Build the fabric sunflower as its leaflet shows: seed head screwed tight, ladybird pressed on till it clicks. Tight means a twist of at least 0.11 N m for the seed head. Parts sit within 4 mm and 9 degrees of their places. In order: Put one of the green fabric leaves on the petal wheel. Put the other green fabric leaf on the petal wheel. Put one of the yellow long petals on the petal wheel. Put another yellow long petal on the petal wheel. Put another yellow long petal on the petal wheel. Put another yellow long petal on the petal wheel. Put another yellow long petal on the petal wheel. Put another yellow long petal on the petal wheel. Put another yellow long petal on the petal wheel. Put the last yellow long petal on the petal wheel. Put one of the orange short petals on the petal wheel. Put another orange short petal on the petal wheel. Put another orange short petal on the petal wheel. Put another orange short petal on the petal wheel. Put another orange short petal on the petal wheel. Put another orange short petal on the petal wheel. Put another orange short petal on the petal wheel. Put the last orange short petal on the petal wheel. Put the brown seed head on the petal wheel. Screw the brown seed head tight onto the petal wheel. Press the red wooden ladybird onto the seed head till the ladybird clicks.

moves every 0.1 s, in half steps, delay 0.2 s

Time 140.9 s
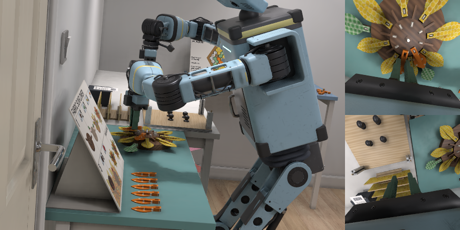C513 R482598833500600500507500400029e536545889 L477633754499600500544500410011e505581682

L498508499500498500500
L497512497
L497510497
L498510499
L500512500
L500512500
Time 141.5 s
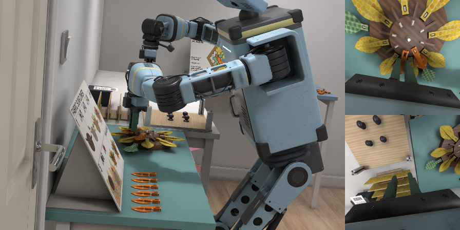C513 R482598833500600500507500400029e536545889 L477636754500600500545500411011e506582682

L500510500
L500512500
hold
hold
L500502500500500500517
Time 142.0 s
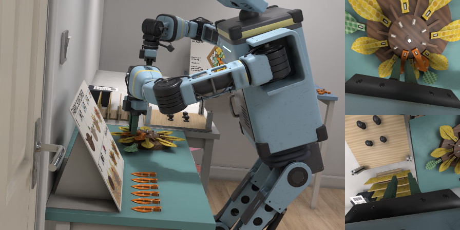C513 R482598833500600500507500400029e536545889 L477638754499600500545500411011e506584682

hold
hold
L500502500
hold
L501486490
L504464474
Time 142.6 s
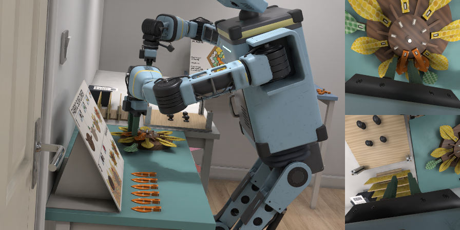C513 R482598833500600500507500400029e536545889 L477639754499600500545500411028e506584682

L511458441500504500500
L520470401500510500500e514484401
L524484377500516500500e527486380
L526494372500518500500e540488380
L528500372499520497500e551488384
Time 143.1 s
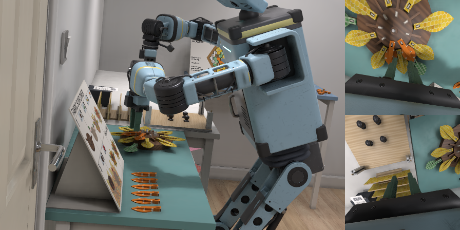C513 R482598833500600500507500400029e536545889 L480631738499600500540501409028e509580662

L525502374499520497500e560484389
L526502372498520499500e569480394
L526500372500520500500e575476401
L525500373500520500500e583472408
L527502374498518499500e589470418
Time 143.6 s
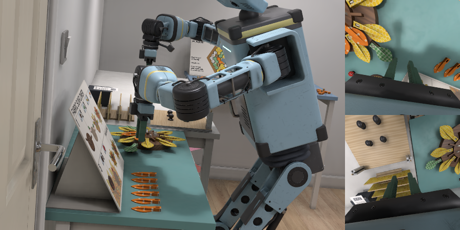C513 R482598833500600500507500400029e536545889 L487631702499600500522500403028e527575632

L524512384498514499500e583474433
L521532398500510500500e576482449
L513540430500506500500
L504540468
L501532492
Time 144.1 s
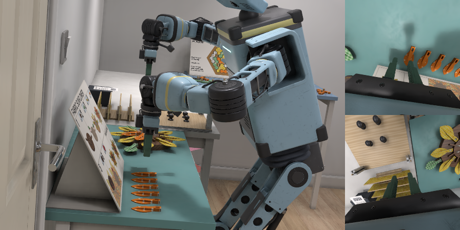C513 R483598833500600500507500400029e536545889 L493634673500600500509501400028e545570616

hold
L500502500
hold
hold
L500516500500502500500
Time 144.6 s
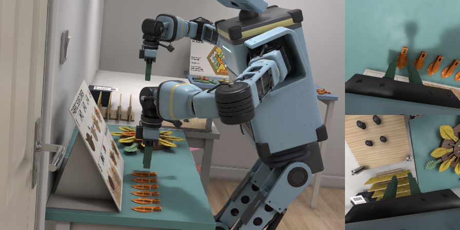C513 R482598833500600500507500400029e536545889 L494640669499600500508500400028e548571615

L500530500500504500500
L500532500
L500522500
L500512500
hold
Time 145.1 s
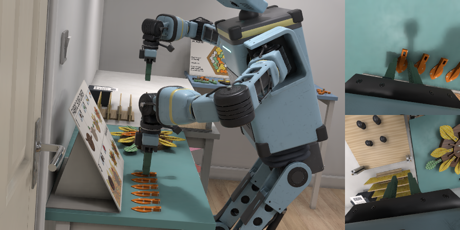C513 R482598833500600500507500400029e536545889 L494646669500600500507500400028e548573616

hold
hold
L500500500500500500478
hold
hold
hold
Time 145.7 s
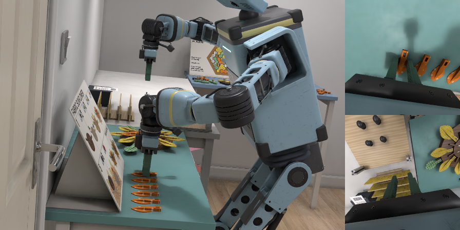C513 R482598833500600500507500400029e536545889 L494647669499600500507500400017e548573616

hold
hold
L500486500
L500462500
L497438514500502500500
L494420538498506499500
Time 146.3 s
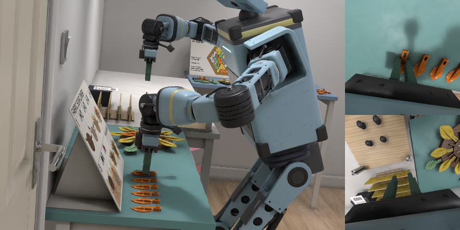C513 R482598833500600500507500400029e536545889 L494643669499600500507500400011e548572616

L489426566499510497500
L484456594501512498500e427502543
L480482611500514500500e417512561
L479494615500516500500e417520573
L479498615500516500500e420520581
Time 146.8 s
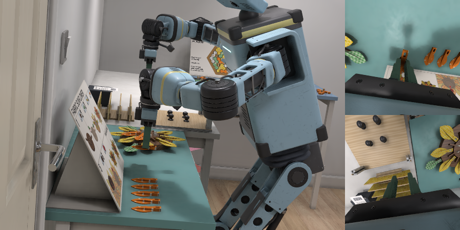C513 R482598833500600500507500400029e536545889 L490628689500600500497500400011e533572625

L479502615500516500500e427518587
L479500615502514501500e434514592
L479500615502514501500e441510596
L479500615500516500500e446508600
L478498617500516500500e453502604
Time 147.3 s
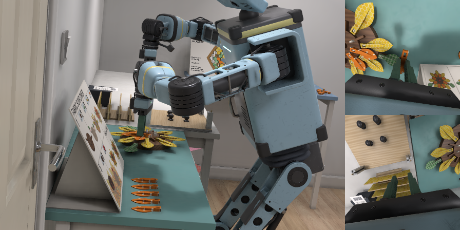C513 R482598833500600500507500400029e536545889 L484628721500600500483500401011e514576649

L480500616502514501500e462500608
L479500615502512501500e470496608
L480504611502510501500
L480510603501508503500
L484516579
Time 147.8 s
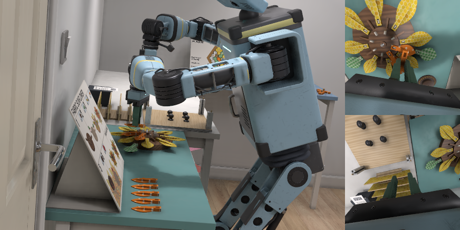C513 R482598833500600500507500400029e536545889 L479628753501600500471500404011e503576679

L491526547500502500500
L495524522
hold
L499502502
hold
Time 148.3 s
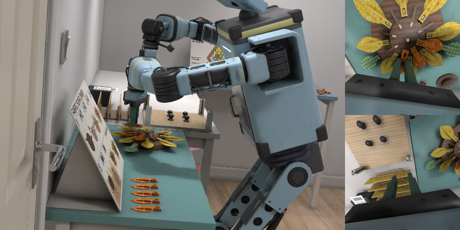C513 R482598833500600500507500400029e536545889 L476633765500600500468500405011e503577692

L500500500
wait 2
L500502500
L500508500
L500512500500498500500
L499512502
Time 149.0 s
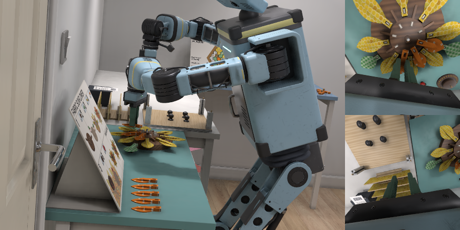C513 R482598833500600500507500400029e536545889 L476634765500600500468500405011e504578693

L499510502
L500510500
L500512500
L500512500
L500514500
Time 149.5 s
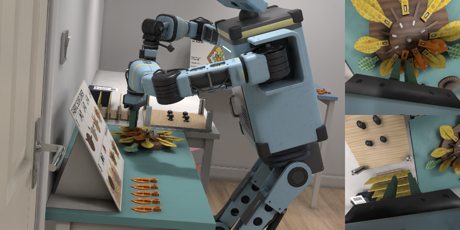C513 R482598833500600500507500400029e536545889 L476637765500600500469500405011e504579693

hold
L500504500
hold
hold
L500500500
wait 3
L500500500500500500517
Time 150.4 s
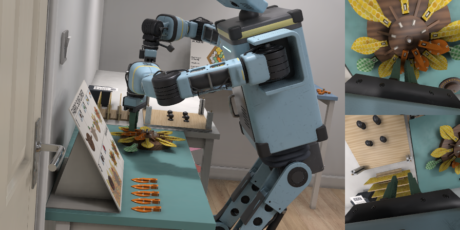C513 R482598833500600500507500400029e536545889 L476638765500600500469500405011e504580693

hold
hold
hold
L500498500
L502482488
L504464470
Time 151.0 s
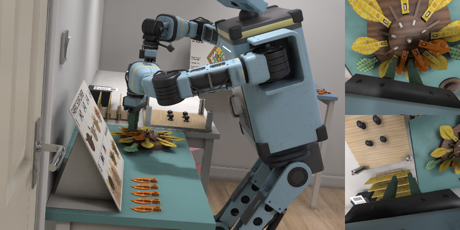C513 R482598833500600500507500400029e536545889 L476638765500600500469500405028e504580693

L509464434500496500500
L517474398500492500500
L521486379500490500500e517498379
L523496375500488500500e528498379
L521500374500486500500e539498382
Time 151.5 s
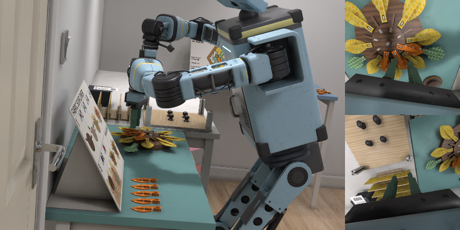C513 R482598833500600500507500400029e536545889 L479631748500600500473500404028e505578678

L522502377498486499500e548496387
L523502375499486497500e555492392
L523502375501486498500
L520500376500486500500
L520500376498486499500
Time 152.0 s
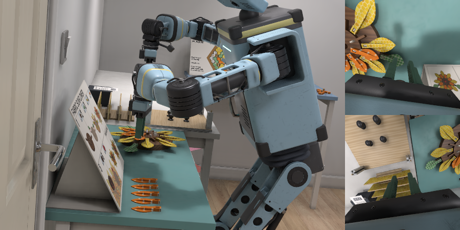C513 R482598833500600500507500400029e536545889 L485631714500600500485500401028e516577646

L522500377498486499500
L522500377500486500500
L522500377500488500500e586464432
L521504379500490500500e585462442
L518518388500490500500
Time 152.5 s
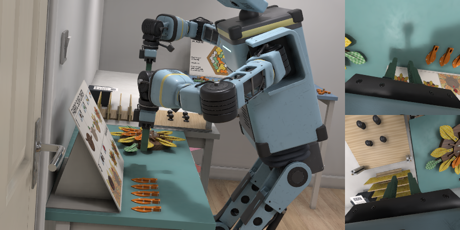C513 R482598833500600500507500400029e536545889 L491630679499600500499500400028e538572622

L515532404498492499500
L509540440
L504540476
L499526496500500500500
L500510500
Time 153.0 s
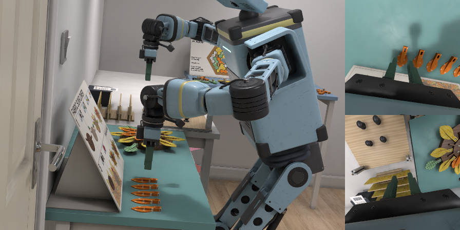C513 R482598833499600500507500400029e536545889 L495639655500600500505500400028e557567611

hold
hold
hold
L500516500500502500500
L500532500500504500500
L500534500
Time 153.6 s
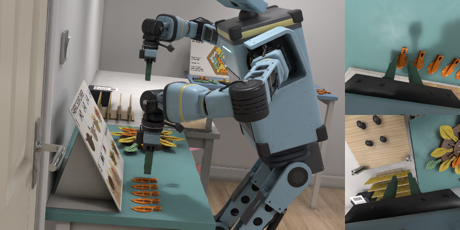C513 R482598833500600500507500400029e536545889 L495640655499600500505500400028e557568611

L499524502
L500512500
L500504500
hold
hold
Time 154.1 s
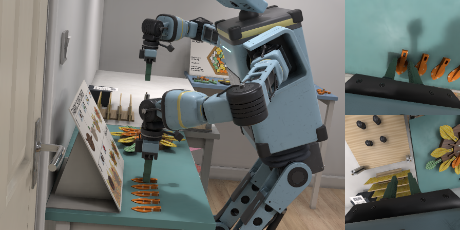C513 R482598833500600500507500400029e536545889 L495647655500600500503500400028e556570612

L500500500500500500478
hold
hold
hold
hold
hold
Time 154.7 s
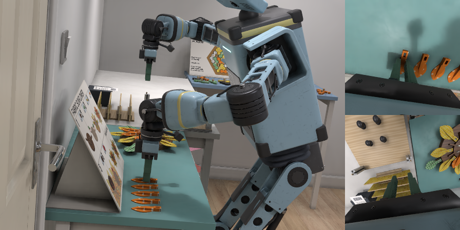C513 R482598833500600500507500400029e536545889 L495647655500600500503500400011e556570612

L499486502
L499460502
L499434516500508500500
L498416544500518500500e480478504
L494428576500526500500e454490516
L489458604501530498500e430510532
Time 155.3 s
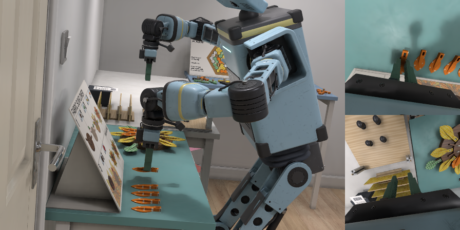C513 R482598833500600500507500400029e536545889 L495636658499600500499500400011e556568611

L488486618499532497500
L486496624498536499500
L488500625500538500500
L488500625502538501500
L488500625502540501500e419514585
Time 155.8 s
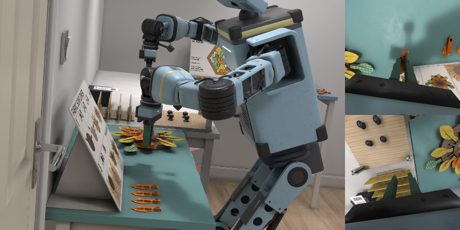C513 R482598833500600500507500400029e536545889 L492628688500600500468500405011e537571622

L488500625500540500500e423508592
L488500625500540500500e429508599
L488502625500538500500
L489500623502538501500
L486498624502536501500
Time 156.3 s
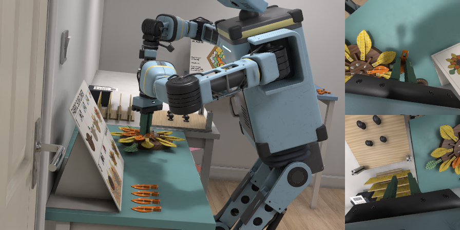C513 R482598833500600500507500400029e536545889 L488628726500600500433500426011e512576652

L488500625500534500500
L488500625500532500500
L488504618501526503500e484490613
L489510610501520503500e492490607
L492516588502512501500
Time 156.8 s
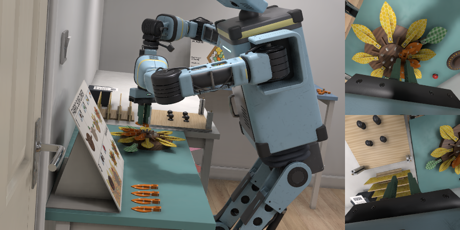C513 R482598833500600500507500400029e536545889 L485628760500600499413500450011e503575685

L495526553
L496524524
L497512508502500501500
hold
hold
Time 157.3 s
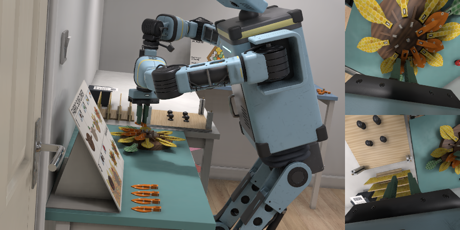C513 R482598833500600500507500400029e536545889 L483633773500600500411500455011e504576698

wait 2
L501504498
L500508500
L498512499
L500512500
L500512500
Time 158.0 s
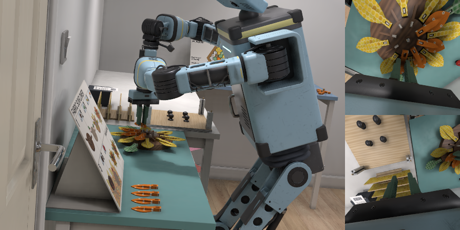C513 R482598833500600500507500400029e536545889 L483634773500600501411500455011e504577698

L500510500
L500510500
L500512500
L500510500
L500506500
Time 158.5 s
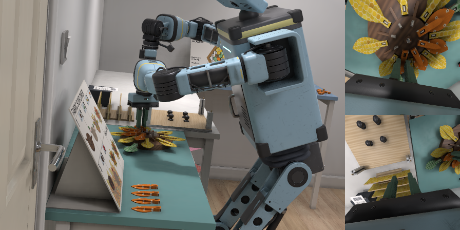C513 R482598833500600500507500400029e536545889 L483637773500600501411500455011e504578698

hold
hold
L500500500
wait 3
L500500500500500500517
hold
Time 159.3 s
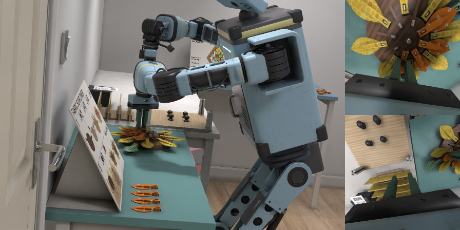C513 R482598833500600500507500400029e536545889 L483638773500600501411500455011e504579698

hold
hold
L499492496
L501476484500498500500
L503464459500494500500
L507466422500486500500
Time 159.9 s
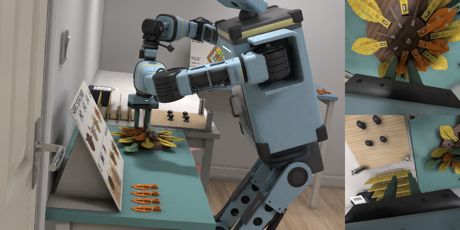C513 R482598833500600500507500400029e536545889 L483637772500600501411500455028e504578697

L511478392498478499500
L512490382500472500500e511500386
L513500380500470500500
L513502380499468497500
L513502380499466497500
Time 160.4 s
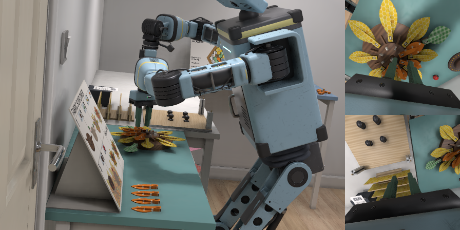C513 R482598833500600500507500400029e536545889 L485630751499600501419500442028e504577675

L510500381500462500500
L513502380500462500500e554492396
L512500382501462498500e560486402
L512500382499462497500e568486409
L512500382498462499500e573482415
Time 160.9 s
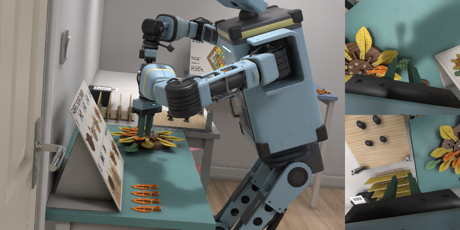C513 R482598833500600500507500400029e536545889 L489631715499600501446500416028e520577640

L512502382500462500500
L512500382500462500500
L512500382500464500500
L512500382500466500500
L510500381500468500500
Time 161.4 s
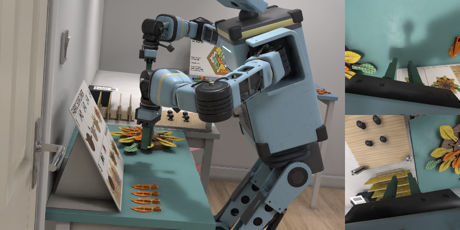C513 R482598833500600500507500400029e536545889 L493631682499600500479500402028e542571619

L510500381498470499500
L511508386498474499500
L510524400500480500500
L507538422500486500500
L504542457e514498496
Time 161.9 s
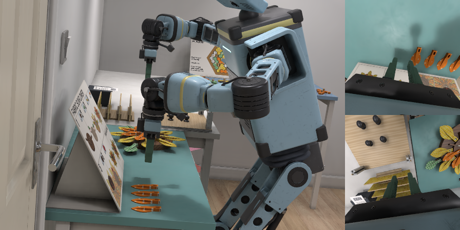C513 R482598833499600500507500400029e536545889 L496632650500600500507500400028e562564609

L501536485
hold
hold
hold
L500500500
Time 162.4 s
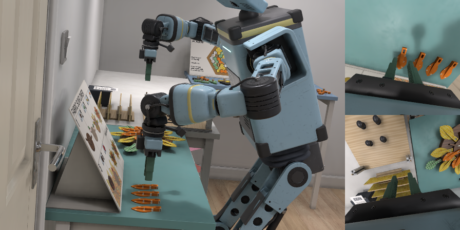C513 R482598833500600500507500400029e536545889 L496640642500600500511500401028e563564609

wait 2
L499518502
L497532501500502500500
L498532499
L500524500
L500514500
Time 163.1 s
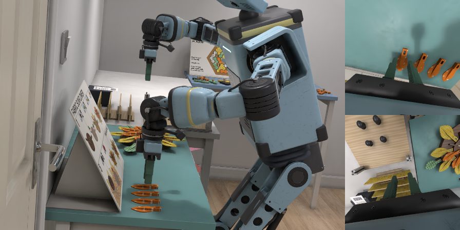C513 R482598833500600500507500400029e536545889 L496644642500600500511500401028e563566609

hold
hold
hold
L500500500500500500478
hold
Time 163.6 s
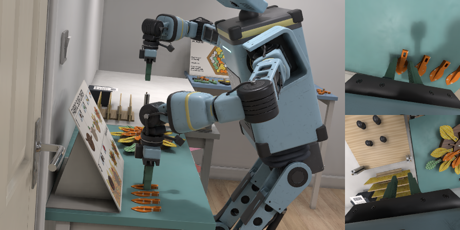C513 R482598833500600500507500400029e536545889 L496647642500600500510500401028e562567609

hold
hold
L500486500
L500460500500502500500
L501434517500512500500
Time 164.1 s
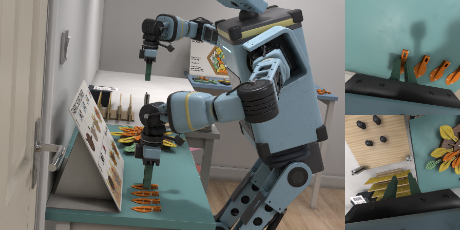C513 R482598833500600500507500400029e536545889 L496646642500600500510500401011e562566609

L501416547500528500500
L500426576500540500500e470490507
L499458603501546498500e446506518
L498486621499550497500e427524528
L498498626498554499500e420530539
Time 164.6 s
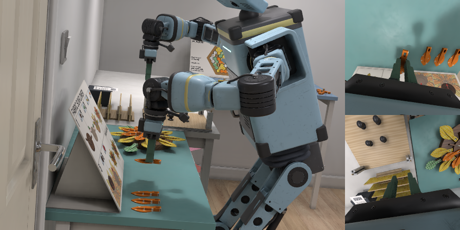C513 R483598833499600500507500400029e536545889 L496628657499600500483500402011e557564610

L499500624500558500500
L499500624500560500500
L499500624500560500500
L498500626502562501500
L497502623502562501500e415516584
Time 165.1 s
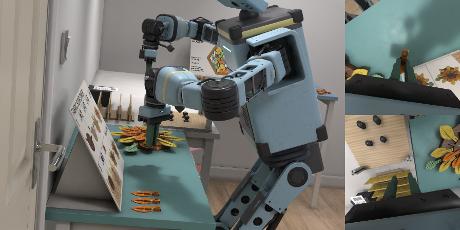C513 R482598833500600500507500400029e536545889 L496628688500600500438500422011e539571621

L497500623500562500500e419508591
L499500624500562500500e427508600
L499498624500560500500
L499502624500558500500
L497498623502554501500
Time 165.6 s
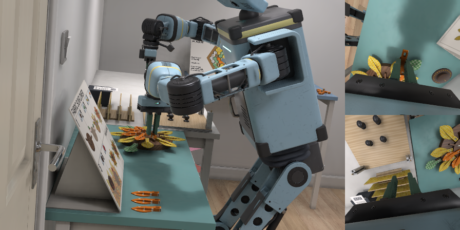C513 R482598833500600500507500400029e536545889 L495628723500600500404500470011e516575645

L499500624502552501500
L500500626500548500500
L499502622500540500500
L498508613502532501500e489492608
L498518588502520501500e499496584
